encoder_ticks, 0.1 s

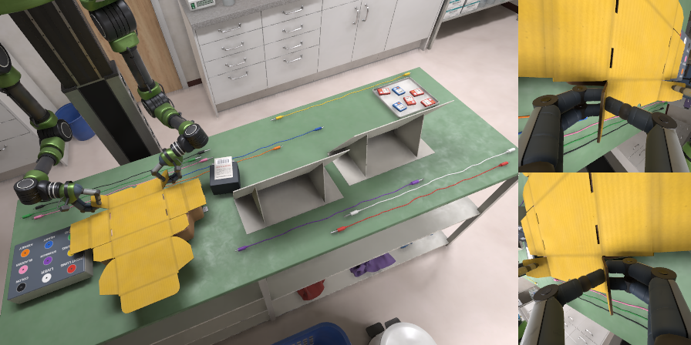R joints 12 -9 112 76 -91 93, 459 -111 112, 26 54 -80, -8 -82 -57, 0, tips 0 -6 128, 12 8 130, -12 9 127. L joints 17 -2 105 78 -104 90, 470 146 112, 18 -57 -80, -5 -82 57, 0, tips 0 6 128, 12 -8 129, -12 -7 130. Torso joints 694. Base. Camera 1289 301 1078, -57 17 -81, 41 91 -9
2187,1945,3325,2907,1017,3107,0,0,-6,128,12,8,130,-12,9,127,2247,2030,3238,2941,865,3068,0,0,6,128,12,-8,129,-12,-7,130,694,0,0,2048

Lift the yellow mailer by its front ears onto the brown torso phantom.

2187,1946,3321,2906,1016,3105,0,0,5,121,12,-6,121,-12,-1,119,2246,2030,3234,2939,866,3064,0,0,-8,119,12,6,120,-12,5,122,694,0,0,2048
